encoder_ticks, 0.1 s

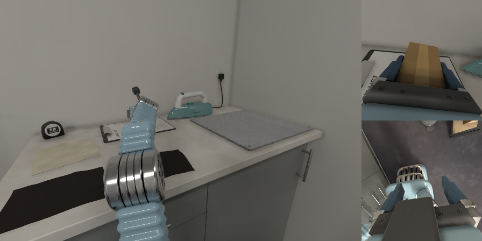R joints -25 10 -1 68 -19 109 18, 424 -202 914, 0 0 -100, 0 -100 0, 94. L joints 13 0 -52 68 -39 28 -147, 214 853 969, 12 93 -34, 99 -12 0, 82. Torso joints 236. Camera 17 83 1184, 46 83 -31, 87 -48 0
1768,2159,2033,2823,1830,3291,2253,94,2199,2043,1451,2817,1600,2369,379,82,236

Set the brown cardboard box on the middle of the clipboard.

1768,2159,2033,2823,1829,3291,2252,94,2220,2055,1431,2835,1634,2333,365,66,236
